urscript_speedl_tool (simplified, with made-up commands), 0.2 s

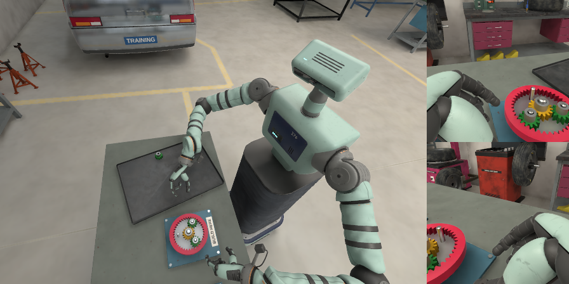R -67 766 345, 31 69 -65, -90 0 -43, 21, tips 12 16 104, 12 63 105, 6 36 62. L 75 729 119, -24 71 66, 94 0 34, 40, tips 12 -3 104, 13 -75 106, 5 -36 62. Base. Camera 878, 6 77 63, 100 -8 0

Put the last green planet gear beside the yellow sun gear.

right: speedl(in_tool([-0.173, 0.003, -0.142, -0.29, 0.00, 0.27]), a=5)
right: rq_move(189)
right: set_thumb([0.000, 0.000, 0.000])
right: set_index([0.000, 0.000, 0.000])
right: set_middle([0.000, 0.000, 0.000])
left: speedl(in_tool([0.000, 0.000, 0.000, 0.00, 0.00, 0.00]), a=5)
left: rq_move(128)
left: set_thumb([0.000, 0.000, 0.000])
left: set_index([0.000, 0.000, 0.000])
left: set_middle([0.000, 0.000, 0.000])
set_base([0.000, 0.000, 0.00])
